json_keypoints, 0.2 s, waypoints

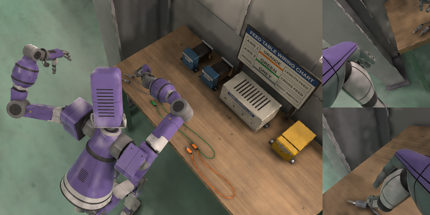R 541 209 79, -13 68 -72, 98 19 0, 9, tips 15 30 124, 15 63 125, 7 44 75, -10 40 66. L 248 497 222, 0 0 -100, -100 0 0, 96, tips 15 12 123, 21 -106 124, 4 -106 125, -13 -107 122. Base. Camera -242 -593 1565, 39 31 -86, 61 -79 -1
{"right": {"points": [556.1, 126.9, 165.5, 526.4, 205.9, 79.1, 554.6, 211.2, 79.0], "thumb": [15.4, 29.7, 124.0], "index": [15.2, 63.1, 125.1], "middle": [6.7, 43.6, 74.7], "ring": [-10.0, 40.2, 66.1]}, "left": {"points": [247.7, 496.6, 342.1, 189.7, 496.7, 222.1, 305.7, 496.7, 222.1], "thumb": [15.0, 12.0, 123.1], "index": [21.1, -105.7, 124.2], "middle": [4.0, -106.2, 125.3], "ring": [-12.6, -106.9, 121.5]}, "base": [0.0, 0.0, 0.000]}

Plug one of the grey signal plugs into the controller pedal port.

{"right": {"points": [550.6, 152.1, 138.4, 520.9, 231.4, 52.1, 549.2, 236.7, 52.1], "thumb": [15.1, 28.9, 123.9], "index": [15.0, 63.2, 124.9], "middle": [6.6, 43.5, 74.7], "ring": [-10.6, 40.0, 65.9]}, "left": {"points": [247.8, 496.7, 341.9, 189.8, 496.8, 221.9, 305.8, 496.8, 222.0]}, "base": [0.0, 0.1, 0.000]}
